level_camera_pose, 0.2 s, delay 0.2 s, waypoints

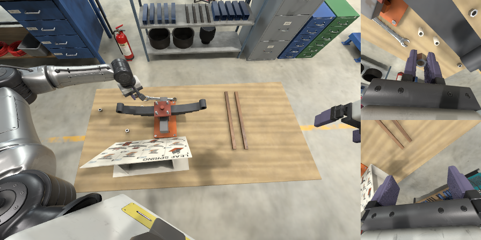R 463 357 120, 0 100 0, 89 0 -46, 94. L -238 585 381, 0 100 0, -84 0 -54, 18. Base. Camera 1594, 0 93 38, 100 0 0
R616589280500600500589500454094 L440646345500600500416500446018 B500500500

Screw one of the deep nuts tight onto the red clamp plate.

L463641339500600500456500410000
